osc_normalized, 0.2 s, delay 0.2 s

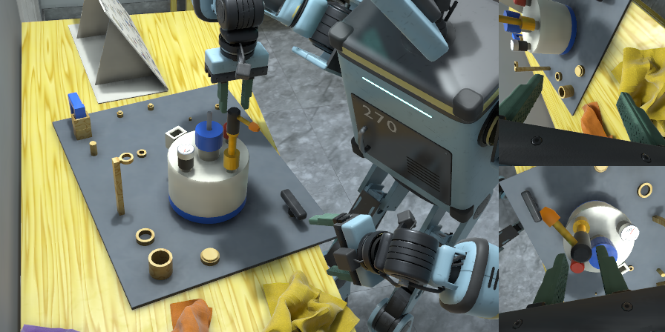R 400 -210 1138, 0 0 -100, 92 -38 0, 35. L 459 106 1035, -7 -78 -62, 5 62 -79, 90. Base. Camera 1127 541 1911, -54 -52 -67, -73 68 6

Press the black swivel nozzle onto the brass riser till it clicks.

[0.000, 0.000, -0.061, -0.010, 0.004, -0.002, 0.36, 0.000, 0.000, 0.000, 0.000, 0.000, 0.000, -0.64, 0.000, 0.000, 0.000]
